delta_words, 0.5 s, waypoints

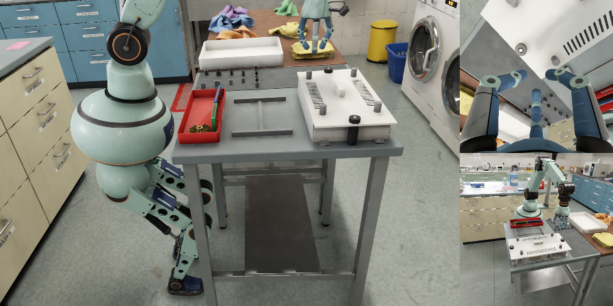R 243 364 1162, 0 100 0, -94 0 -33, 36, tips 0 -26 147, 23 13 147, -23 13 147. Base. Camera 513, -4 54 84, 100 7 0

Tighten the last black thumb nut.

done
